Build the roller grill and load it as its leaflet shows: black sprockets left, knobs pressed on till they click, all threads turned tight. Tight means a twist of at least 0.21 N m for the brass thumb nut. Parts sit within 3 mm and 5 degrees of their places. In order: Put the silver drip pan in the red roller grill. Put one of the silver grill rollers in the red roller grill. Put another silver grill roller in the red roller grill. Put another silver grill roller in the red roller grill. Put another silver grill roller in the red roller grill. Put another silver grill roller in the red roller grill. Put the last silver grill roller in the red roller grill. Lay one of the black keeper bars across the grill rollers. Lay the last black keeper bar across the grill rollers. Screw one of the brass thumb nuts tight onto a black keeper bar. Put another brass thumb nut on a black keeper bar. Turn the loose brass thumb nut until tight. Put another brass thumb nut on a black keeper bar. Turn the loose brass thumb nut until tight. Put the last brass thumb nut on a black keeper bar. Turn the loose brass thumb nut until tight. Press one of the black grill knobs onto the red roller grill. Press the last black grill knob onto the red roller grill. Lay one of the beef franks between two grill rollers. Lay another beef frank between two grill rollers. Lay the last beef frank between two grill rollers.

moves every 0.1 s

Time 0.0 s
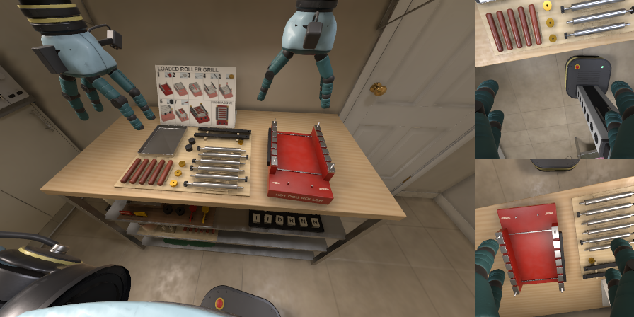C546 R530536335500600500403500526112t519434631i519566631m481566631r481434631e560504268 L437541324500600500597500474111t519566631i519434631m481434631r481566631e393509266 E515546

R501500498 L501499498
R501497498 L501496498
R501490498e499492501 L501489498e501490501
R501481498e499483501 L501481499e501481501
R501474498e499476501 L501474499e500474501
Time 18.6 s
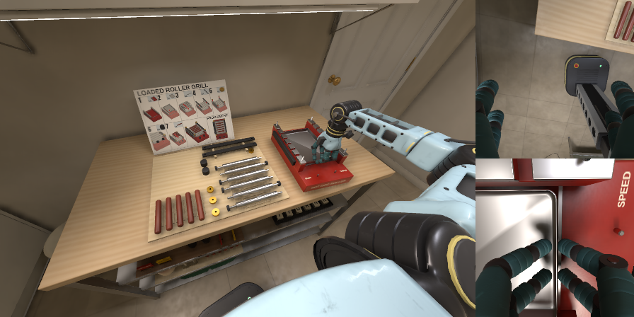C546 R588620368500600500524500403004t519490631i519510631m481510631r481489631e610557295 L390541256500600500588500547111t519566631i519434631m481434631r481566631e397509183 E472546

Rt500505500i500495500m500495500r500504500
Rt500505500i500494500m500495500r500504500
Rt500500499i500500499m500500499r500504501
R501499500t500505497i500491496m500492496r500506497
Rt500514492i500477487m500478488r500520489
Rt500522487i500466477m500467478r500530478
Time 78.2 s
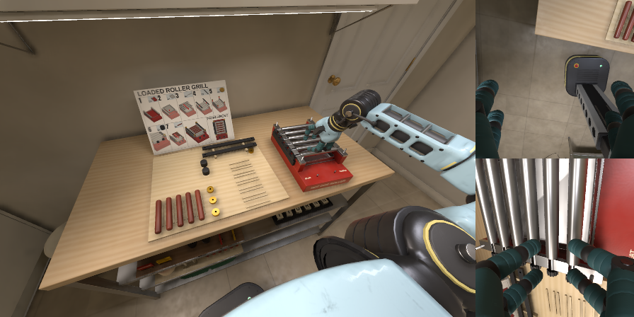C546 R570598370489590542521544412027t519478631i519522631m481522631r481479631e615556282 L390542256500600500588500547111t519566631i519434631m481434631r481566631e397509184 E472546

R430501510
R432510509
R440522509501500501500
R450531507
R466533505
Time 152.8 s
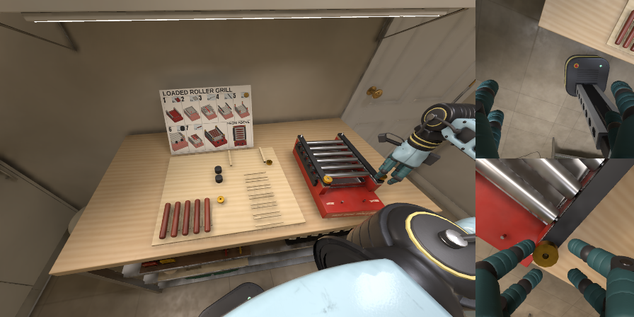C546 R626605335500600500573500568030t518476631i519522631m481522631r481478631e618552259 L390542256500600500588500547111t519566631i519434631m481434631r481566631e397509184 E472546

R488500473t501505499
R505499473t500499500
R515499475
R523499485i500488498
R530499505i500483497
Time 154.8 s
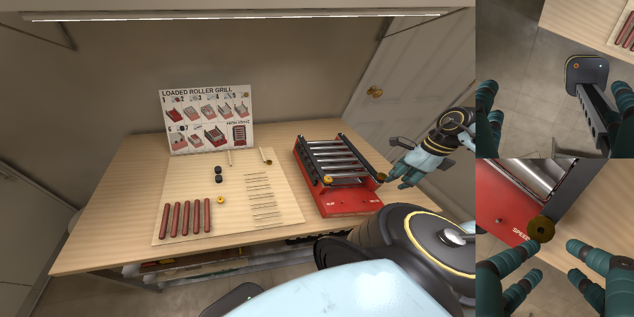C546 R633605331499600500574501568027t518476631i519519630m481522631r481478631e618551257 L390541256500600500588500547111t519566631i519434631m481434631r481566631e397509184 E472546

R484500521i500503501e501502516
R474500513t501507499e500501505
R466501498t502513498e499501488
R472501482t502514498i500501500e498501474
R488500473t501505499
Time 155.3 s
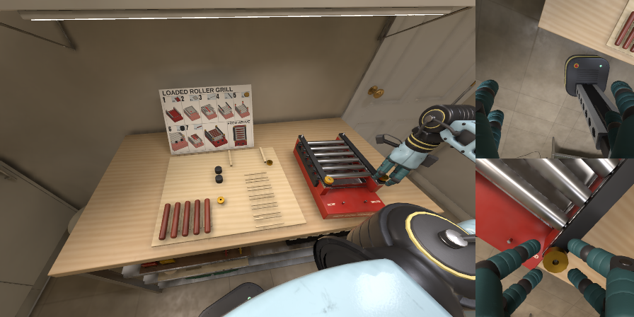C546 R624605332500600500573500568026t519480631i519521631m481522631r481478631e618552255 L390541256500600500588500547111t519566631i519434631m481434631r481566631e397509183 E472546

R505499480t500499500
R517499494
R518499502i500490499
R511499504i500488498
Ri500491498
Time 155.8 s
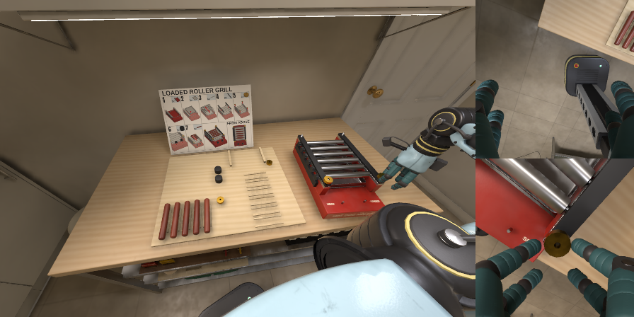C546 R628605330499600500574500568028t519479631i519523631m481522631r481478631e617551255 L390541256500600500588500547111t519566631i519434631m481434631r481566631e397509184 E472546

Ri500497499
Ri500499500
hold
hold
R507501506
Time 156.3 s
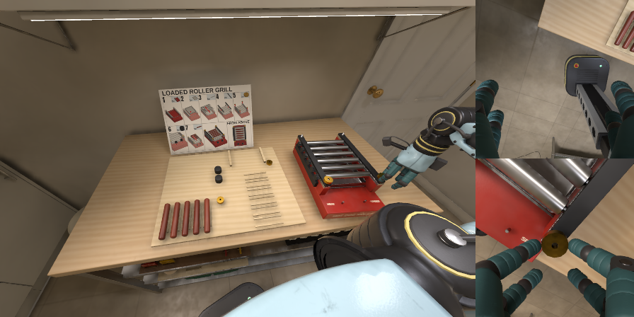C546 R628605330499600500574500568027t519479631i519522631m481522631r481478631e618551255 L390541256500600500588500547111t519566631i519434631m481434631r481566631e397509184 E472546

R513503513i500499500
R507503518i500501500
R495503517i500501500e502502514
R480503502t500511499e500503496
R473503485t500512499e498503479
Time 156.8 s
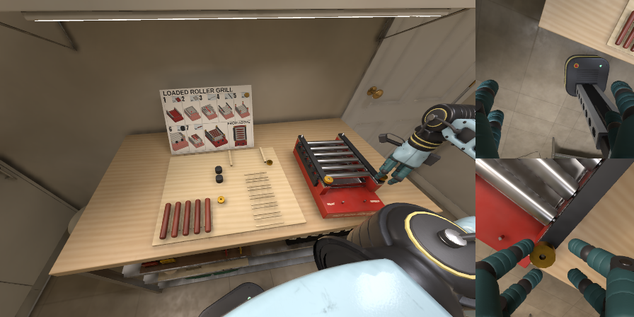C546 R628606335499600500573500568032t518474631i519522631m481522631r481478631e618552260 L390542256500600500588500547111t519566631i519434631m481434631r481566631e397509184 E472546

R481501474t500509499e497502471
R495499472t500501500
R509498475t500498500
R518499479t500496500i500491498
R527499495i500483497
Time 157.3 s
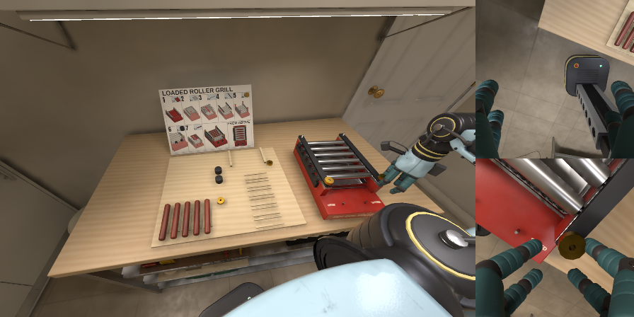C546 R626606326500600501574500568040t518479631i519535633m481522631r481478631e617552249 L390542256500600500588500547111t519566631i519434631m481434631r481566631e397509183 E472546

R530499514i500481497
R519499525i500489498e505500530
R503500527i500499500e502503525
R489500522i500503501
R480500519t501505500
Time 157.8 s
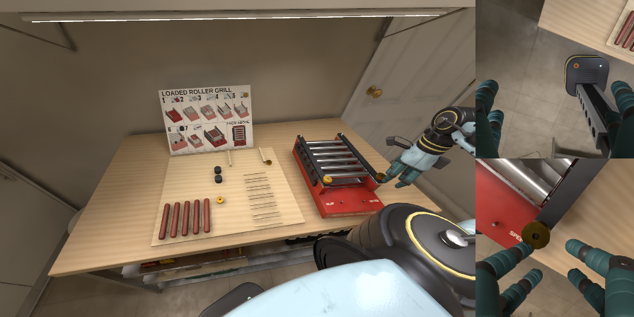C545 R632606333499600500573501568035t517469632i519519630m481522631r481478631e618552259 L390541257500600500588500547111t519566631i519434631m481434631r481566631e397509185 E472546

R471501505t502511499
R468501489t502515498
R480501476t501511498i500501500
R496499473t500501499e498501474
R510498475t500497500e497503480
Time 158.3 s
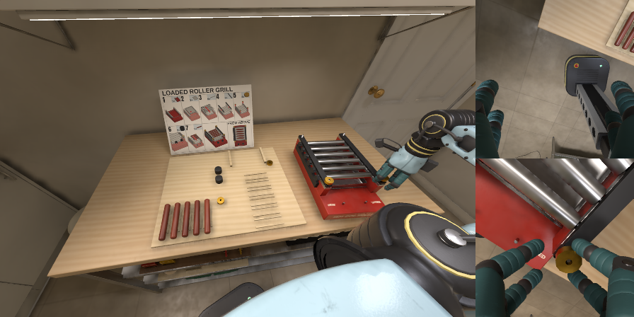C546 R623606329500600501573499568031t519482630i519529632m481522631r481478631e617551252 L390542256500600500588500547111t519566631i519434631m481434631r481566631e397509183 E472546

R519499478i500492499e497503485
R527499494i500485498e501500503
R530499514i500482497e503500522
R518499526i500491498
R502500527i500499499
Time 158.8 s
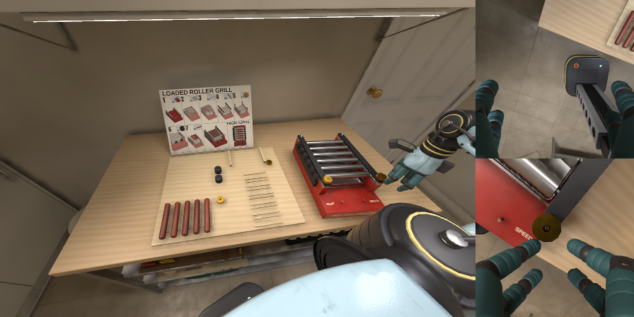C546 R633606330499600500574501568025t519478631i519519630m481522631r481478631e618552256 L390541256500600500588500547111t519566631i519434631m481434631r481566631e397509184 E472546

R489500522i500502500
R480500519i500503501
R471501506t501510499
R468501489t502514498e499501480
R480501476t501511498e498502471
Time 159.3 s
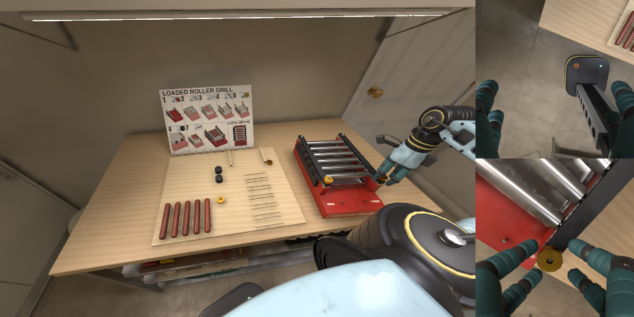C546 R625606333500600500573500568028t518478631i519522631m481522631r481478631e618551257 L390542256500600500588500547111t519566631i519434631m481434631r481566631e397509183 E472546

R496499472t500502500e497502474
R510498475t500498501e497501480
R519499479t500496501i500492499e497500486
R525500497i500484497e501500505
R527499517i500482497e504500525
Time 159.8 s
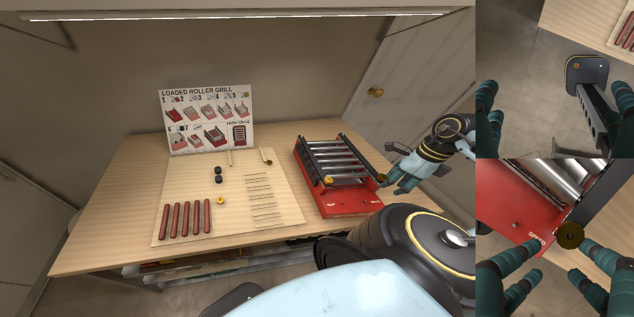C546 R628606326499600501574500568034t519478631i519528632m481522631r481478631e617552250 L390541256500600500588500547111t519566631i519434631m481434631r481566631e397509184 E472546

R517499527i500490498
R504500525i500499500
R493500518
R486500514t501509499i500503501
R476501501t501513498
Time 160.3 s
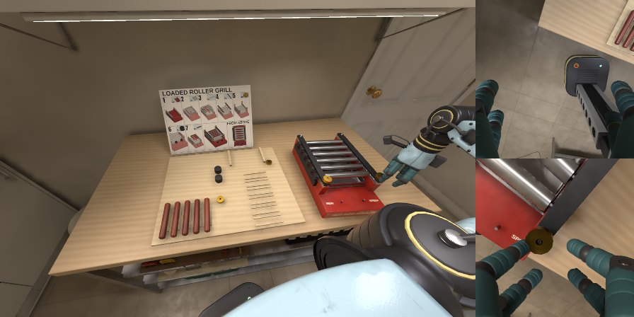C545 R630606334499600500573501568037t518468633i519520631m481522631r481478631e618552260 L390541257500600500588500547111t519566631i519434631m481434631r481566631e397509185 E472546

R470501487t501515497e499501478
R478500478t501513497i500501500e497502473
R492499477t500503499e497502477
R505499480t500497501e498501484
R513500484t500495501i500489498e498501490
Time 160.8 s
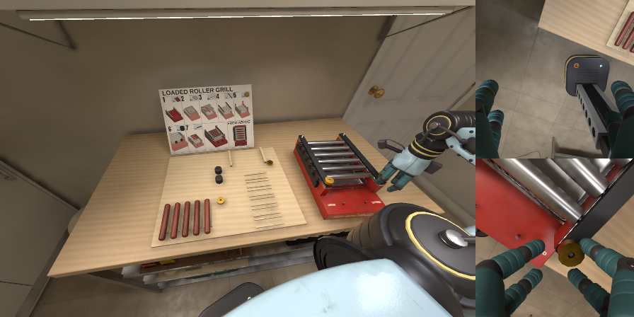C546 R624606328500600501573499568037t519482630i519535633m481522631r481478631e617552250 L390541256500600500588500547111t519566631i519434631m481434631r481566631e397509183 E472546

R524500498i500484497e501500506
R531499513i500480496e503500523
R521499523i500484496
R506500523i500497500
R493500518i500503501
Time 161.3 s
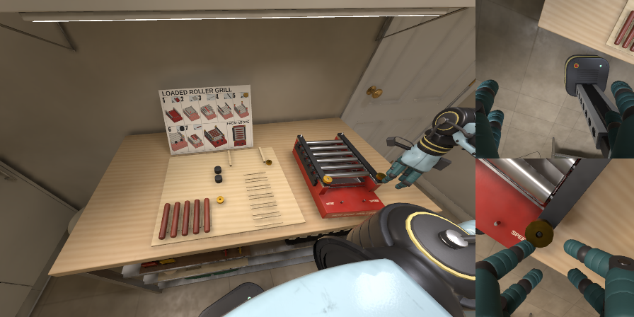C546 R632606332499600500573501568030t518471632i519517629m481522631r481478631e618552258 L390541256500600500588500547111t519566631i519434631m481434631r481566631e397509185 E472546

R486500514t501508499i500505502
R476501501t502512498i500504501
R470501487t502515498
R478500479t501513497e498501474
R493499479t500502500e497503480
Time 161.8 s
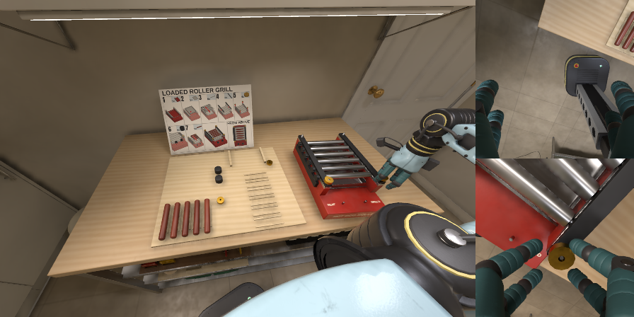C546 R624606330500600501573499568029t519482630i519527632m481522631r481478631e617551253 L390541256500600500588500547111t519566631i519434631m481434631r481566631e397509183 E472546

R507499491t500497500
R515500502t500495501i500489498
R514499505i500486498
Ri500487498
R502499501i500491498
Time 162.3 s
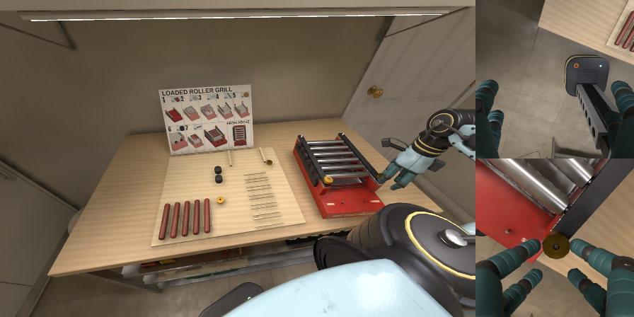C546 R628606330499600500574500568028t519478631i519522631m481522631r481478631e617552255 L390541256500600500588500547111t519566631i519434631m481434631r481566631e397509184 E472546

hold
hold
R501499501500487500500
R502499502500476500500i500496499
R502498502501476500500
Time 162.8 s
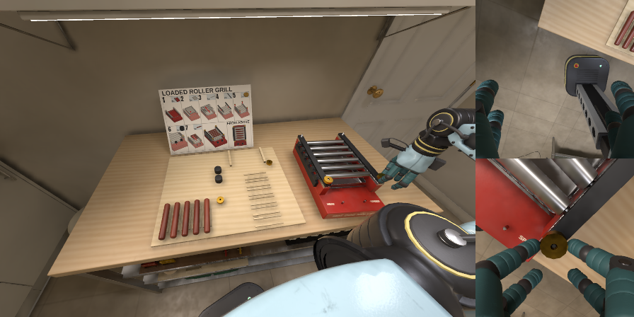C546 R628606331499600500565500576026t519478631i519520631m481522631r481478631e617551255 L390541256500600500588500547111t519566631i519434631m481434631r481566631e397509184 E472546

Ri500497499
hold
R499499499i500498500
Ri500499500
Rt500505500m500495500r500505500
Ri500501500
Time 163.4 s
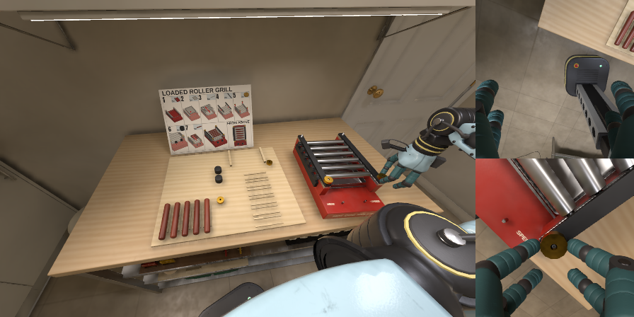C546 R629606332499600501556500583025t519479631i519520631m481522631r481479631e618551255 L390541256500600500588500547111t519566631i519434631m481434631r481566631e397509184 E472546

Rm500495500r500505500
Rt500499500m500495500r500504500
R500500499t500509497i500486496m500488496r500512496
Rt500518493i500472488m500475488r500525488
R500500499500501500500t500525488i500464480m500468480r500532480e501503500
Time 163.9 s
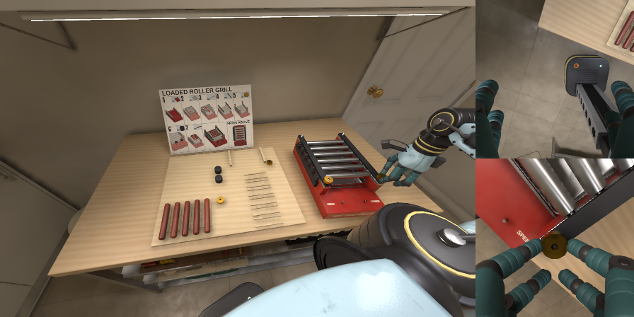C546 R629606331499600501556500583021t519482631i519519631m481508628r481493628e618551255 L390541256500600500588500547111t519566631i519434631m481434631r481566631e397509184 E472546

R499499498500508500500t500523489i500467482m500478486r500522486e500503499
R498499497500516500500t500523490i500467483m500481488r500519488
R497499496500522500500t500521491i500469484m500482490r500518490
R497499496500525500500i500469485m500483490r500517490
R497499496500525500500t500520491i500470485e500500496
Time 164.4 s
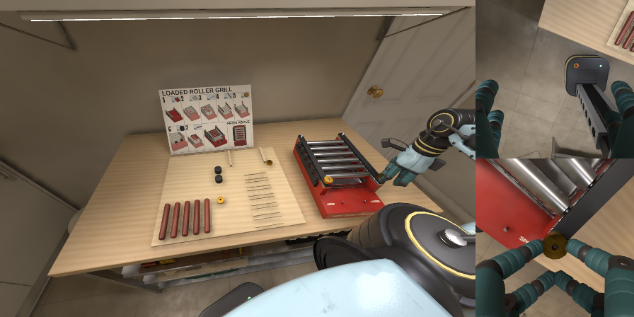C546 R628606331500600501572500569020t518482630i519519631m481505627r481495627e617551254 L390541256500600500588500547111t519566631i519434631m481434631r481566631e397509184 E472546

R497499496500525500500t500520492m500484491r500516491e500502498
R496499497500525500500i500470486e499503499
R496499497500524500500t501519492
R497499497500517500500i500471486m500485491
hold
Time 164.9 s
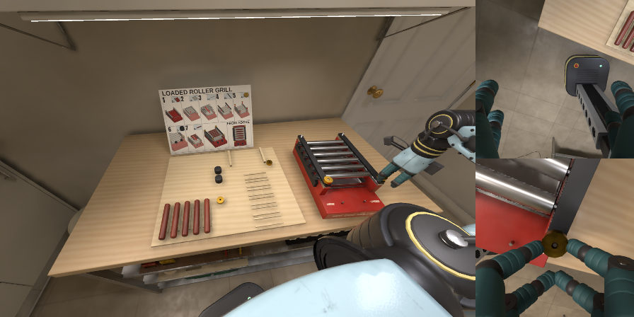C546 R626606329500600501591499541020t518483630i519518631m481505627r481495627e617552253 L390541256500600500588500547111t519566631i519434631m481434631r481566631e397509184 E472546

Rt501518493i499473487m500486492r500515492
R499499502500501501500i499473487r500514492
Ri499474488m500487493
Rt501517494i499474488r500513493
R499499501500501500500i499474488
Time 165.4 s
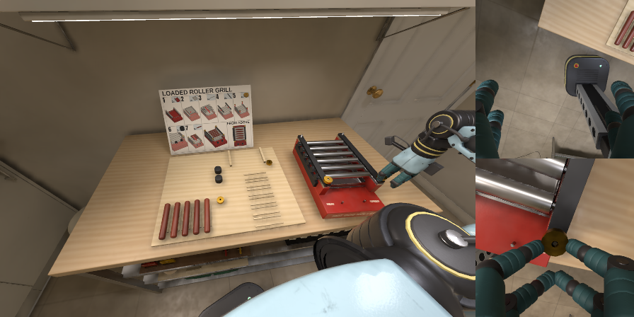C546 R626606329500600500592500538020t518483630i519518631m481506627r481495627e617552254 L390541256500600500588500547111t519566631i519434631m481434631r481566631e397509184 E472546

R498499501500507500500i499475488m500488493
R496499501500514500500t501516494i499475489m500488494r500512494
R496500501501520500500i499476489m500489494r500511494
R495500501501522500500t501515494i498477490m500490495r500510495e501501499
R495499502501523500500i498478490e500502499
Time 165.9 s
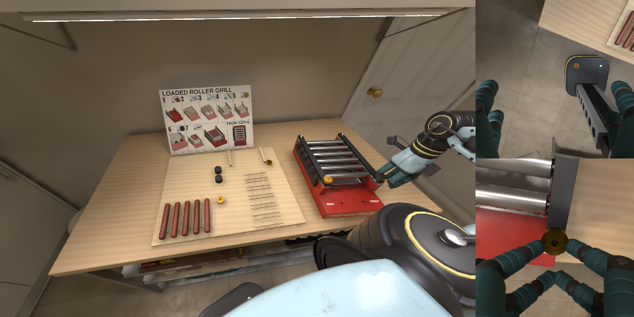C546 R626606329500600501598500519019t518483631i519518631m481506627r481495627e617552253 L390541256500600500588500547111t519566631i519434631m481434631r481566631e397509184 E472546

R495499503500523500500i498478490m500491495e500502501
R495500503500523500500t501514495i498478491e500501501
R496500503500522500500i498478491e500500501
R497500501500515500500i498477490
R498500501500508500500i498477490
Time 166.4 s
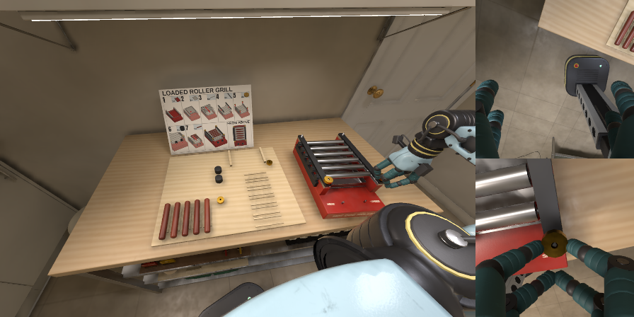C546 R624606329500600500599500488021t517482631i519519631m481506627r481495627e617552253 L390541256500600500588500547111t519566631i519434631m481434631r481566631e397509184 E472546

Ri497477490r500509495
Ri497477490
Ri497477490
R499500501501502500500i497477490
R498500501501508500500t502514495i497477490
R497500501500515500500i497477490
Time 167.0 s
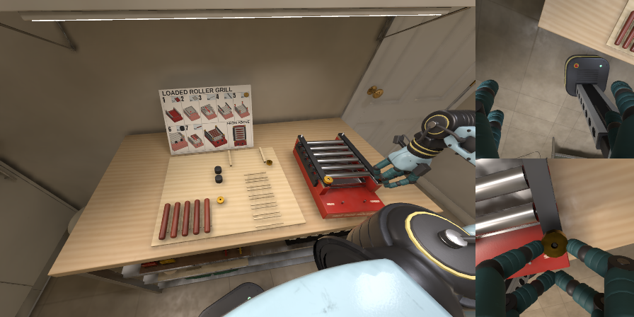C546 R624606329500600501599500483021t517482631i519519631m481506627r481494627e617552253 L390541256500600500588500547111t519566631i519434631m481434631r481566631e397509184 E472546

R497499501500520500500i497477490
R497499502500521500500i496477490
R498500503500515500500i496478491
Ri496479491m500491496e501502502
Rt501513495i496480491r500509496
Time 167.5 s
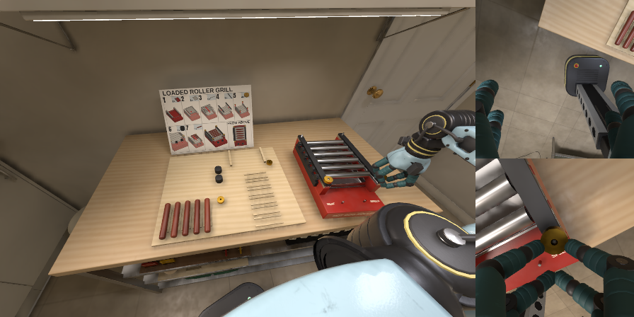C546 R622606329500600500592500460018t518483631i519517631m481506627r481494627e618551253 L390541256500600500588500547111t519566631i519434631m481434631r481566631e397509184 E472546

R501500503501501500500i496480491m500492496r500508496
Ri496481491
R500501501500500500500t501512496i496481492
Ri496481492
Ri495481492
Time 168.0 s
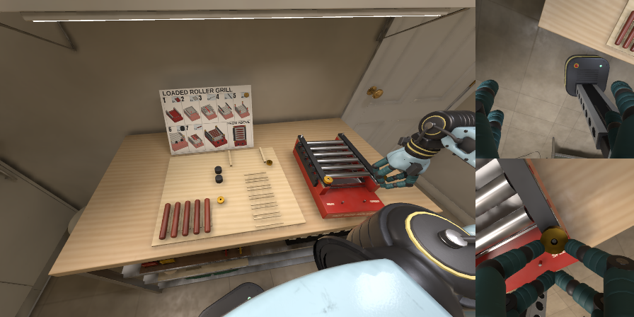C546 R622606329500600500592500460018t518483631i519517630m481506627r481494627e617552253 L390542256500600500588500547111t519566631i519434631m481434631r481566631e397509184 E472546

Ri495481492
R500500500i495481492
Ri495481492
Ri495481492
Rm500493496r500507496
R500500500
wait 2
Rm500494497r500506497
Rt501511496
Rt501506498i500489496m500498498r500502498
Rt500501500i500499500m500502500r500498500
Rt500498500i500502500m500504500r500496500
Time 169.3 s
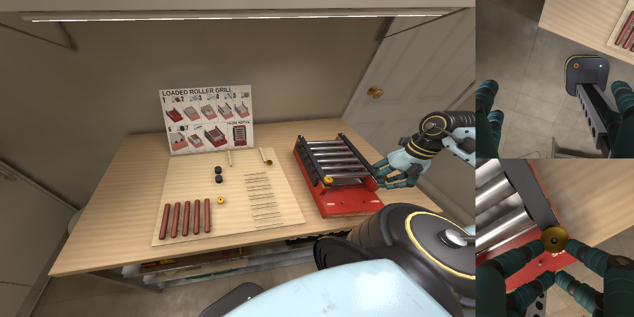C546 R622606328500600500592500460019t518483631i519518631m481508627r481493627e617552252 L390542256500600500588500547111t519566631i519434631m481434631r481566631e397509184 E472546

Rt500496500i500504500m500506501r500494501
Rt500496500i500504500
hold
Rt500499500i500501500m500505501r500495501
Rm500507502r500493502
